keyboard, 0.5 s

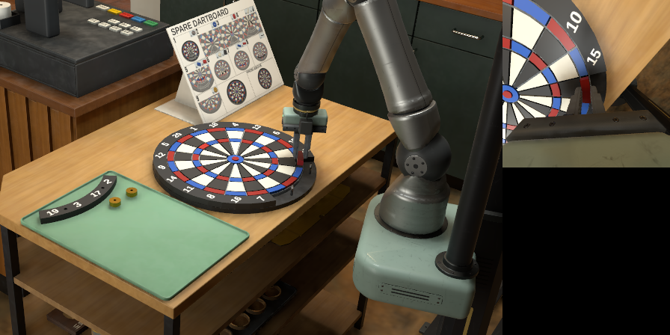R 197 972 1766, 0 100 0, 100 0 3, 15. Base. Camera 1029, 3 50 86, 100 -7 0

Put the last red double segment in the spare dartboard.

> f7 s1 x15
